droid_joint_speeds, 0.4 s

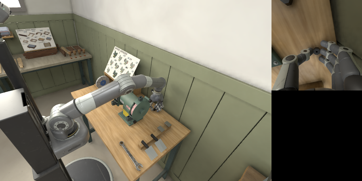R joints 19 63 31 61 -52 75 10, 771 -49 25, 0 0 -100, 94 -35 0, 20, tips 0 -23 176, 30 20 178, 0 21 179, -30 19 178. Torso joints 761. Base. Camera 34 -645 882, 52 62 -58, 79 -61 5

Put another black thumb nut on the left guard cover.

[0.00, 0.00, 0.00, 0.00, 0.00, 0.00, 0.00, 0.97, 0.000, 0.019, -0.008, 0.000, -0.003, -0.003, 0.000, -0.009, -0.004, 0.000, -0.009, -0.003, 0.000, 0.000, 0.000, 0.000]
